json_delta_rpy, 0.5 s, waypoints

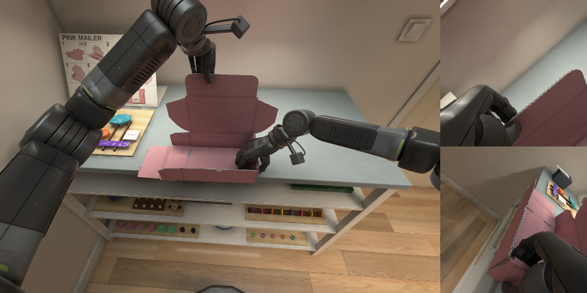R 477 -89 884, 0 -3 -100, 4 100 -3, 28, tips 15 28 123, 21 71 125, 4 72 125, -13 77 122, -28 70 110. L 592 53 1140, 9 -1 -100, -99 12 -10, 0, tips 17 -46 120, 20 -57 124, 5 -57 124, -13 -55 122, -28 -64 108. Base. Head 2 45. Camera 86 2 1409, 69 3 -73, 4 -100 0

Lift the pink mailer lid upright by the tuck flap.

{"right": {"position": {"x": 0.6, "y": -3.5, "z": 3.6}, "rotation": {"roll": 5.5, "pitch": -0.2, "yaw": 0.0}, "grip": 0.10, "thumb": {"thumb_x": 1.0, "thumb_y": 11.6, "thumb_z": -3.4}, "index": {"index_x": -0.8, "index_y": -10.8, "index_z": -1.9}, "middle": {"middle_x": -0.1, "middle_y": -6.2, "middle_z": -1.3}, "ring": {"ring_x": 0.0, "ring_y": -4.7, "ring_z": -1.0}, "little": {"little_x": 0.0, "little_y": -2.8, "little_z": 0.0}}, "left": {"position": {"x": 0.1, "y": 0.7, "z": -4.2}, "rotation": {"roll": 0.1, "pitch": 0.4, "yaw": 0.1}, "thumb": {"thumb_x": 2.3, "thumb_y": -28.7, "thumb_z": -18.7}, "index": {"index_x": -0.5, "index_y": 23.0, "index_z": -11.0}, "middle": {"middle_x": -0.2, "middle_y": 7.6, "middle_z": -3.2}, "ring": {"ring_x": 1.0, "ring_y": 3.0, "ring_z": -1.0}, "little": {"little_x": 1.0, "little_y": 0.8, "little_z": 0.0}}, "base": {"forward": -0.1, "left": 0.0, "turn_left": 0.0}, "head": {"pan": -0.2, "tilt": -0.1}}
